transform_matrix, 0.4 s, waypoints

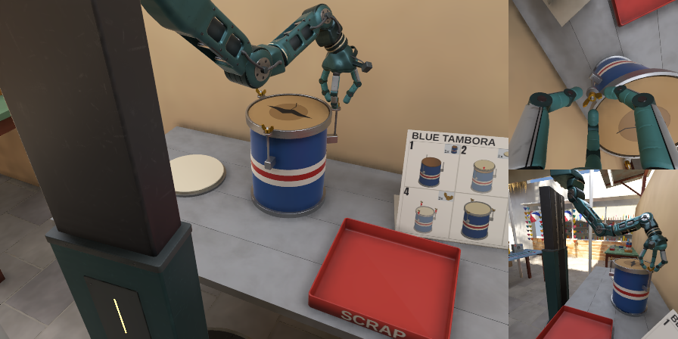R 576 -249 331, 0 0 -100, -51 86 0, 39, tips 0 -28 152, 24 14 153, -24 14 152. Base. Camera -537 -435 831, 77 32 -55, 35 -93 -4
matrix: -0.861 -0.508 -0.004 0.576 -0.508 0.861 -0.001 -0.249 0.004 0.001 -1.000 0.331; gripper: 0.039; thumb: 0.000 -0.028 0.152; index: 0.024 0.014 0.153; middle: -0.024 0.014 0.152
base: 0.000 0.000 0.000

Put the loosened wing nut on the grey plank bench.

matrix: -0.861 -0.508 -0.004 0.577 -0.508 0.861 0.000 -0.250 0.003 0.002 -1.000 0.330; gripper: 0.038; thumb: 0.000 -0.027 0.152; index: 0.024 0.014 0.152
